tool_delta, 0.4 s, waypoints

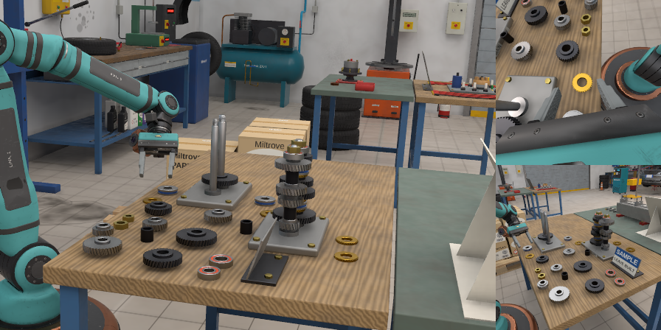R -235 462 1834, 3 71 -71, -100 0 -4, 68. Base. Camera 536, 1 23 97, 100 -5 0

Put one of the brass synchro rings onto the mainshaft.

R487506566500500500500 B500500500
